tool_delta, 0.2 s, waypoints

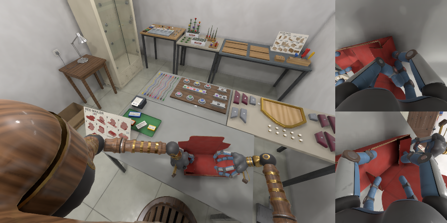R 349 918 298, -80 58 12, -31 -58 75, 96, tips 0 -66 181, 49 0 179, 0 50 179, -59 -2 181. L 120 965 306, 33 94 -2, -86 29 -42, 50, tips 0 17 179, -26 0 113, 3 -52 177, -28 0 180. Base. Camera 1030, 0 76 64, 100 0 0

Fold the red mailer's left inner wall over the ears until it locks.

R497499503500501501489t500513498i501500501m500500500r482498501 L500500501500500500499t500500500i500500500m500501500r503498499 B500500500
